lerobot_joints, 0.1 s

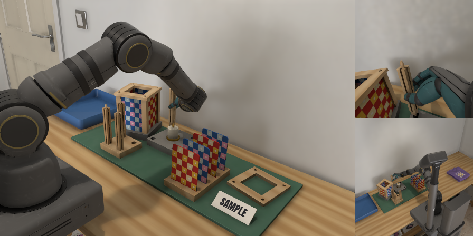R joints 19 56 16 79 -100 -40 122, 640 97 131, -1 82 -58, 100 2 1, 14, tips 13 26 105, 17 53 105, 4 53 106. Torso joints 574. Base. Camera -167 -582 559, 71 58 -41, 64 -77 3
{"j1.pos": 19.0, "j2.pos": 56.0, "j3.pos": 16.1, "j4.pos": 79.0, "j5.pos": -100.5, "j6.pos": -39.9, "j7.pos": 121.9, "grip.pos": 18, "thumb_x.pos": 13.1, "thumb_y.pos": 26.3, "thumb_z.pos": 104.8, "index_x.pos": 17.4, "index_y.pos": 53.5, "index_z.pos": 104.9, "middle_x.pos": 3.8, "middle_y.pos": 53.1, "middle_z.pos": 105.6, "t1.pos": 574.1, "forward.pos": 0.0, "left.pos": 0.0, "turn_left.pos": 0.0}

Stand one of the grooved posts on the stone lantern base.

{"j1.pos": 19.0, "j2.pos": 57.1, "j3.pos": 15.9, "j4.pos": 78.3, "j5.pos": -100.7, "j6.pos": -40.4, "j7.pos": 121.4, "grip.pos": 0, "thumb_x.pos": 13.1, "thumb_y.pos": 32.8, "thumb_z.pos": 102.5, "index_x.pos": 17.3, "index_y.pos": 50.6, "index_z.pos": 104.1, "middle_x.pos": 3.9, "middle_y.pos": 50.1, "middle_z.pos": 104.5, "t1.pos": 574.1, "forward.pos": 0.2, "left.pos": 0.2, "turn_left.pos": 0.0}
